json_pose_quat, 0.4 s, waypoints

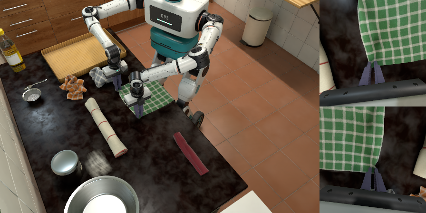R 461 -109 774, 1 0 -100, 91 -40 1, 10. L 549 112 774, 0 -1 -100, -92 40 -1, 11. Base. Camera 1216 708 1897, -53 -37 -77, -57 82 0
{"right": {"position": [0.461, -0.109, 0.774], "rotation": [0.003, 0.838, 0.546, 0.005], "gripper": 0.010}, "left": {"position": [0.549, 0.112, 0.774], "rotation": [0.000, 0.549, -0.836, 0.004], "gripper": 0.011}, "base": [0.000, 0.000, 0.000]}

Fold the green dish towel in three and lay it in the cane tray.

{"right": {"position": [0.457, -0.108, 0.770], "rotation": [-0.001, 0.838, 0.546, 0.001], "gripper": 0.006}, "left": {"position": [0.546, 0.114, 0.770], "rotation": [-0.001, 0.549, -0.836, 0.002], "gripper": 0.002}}
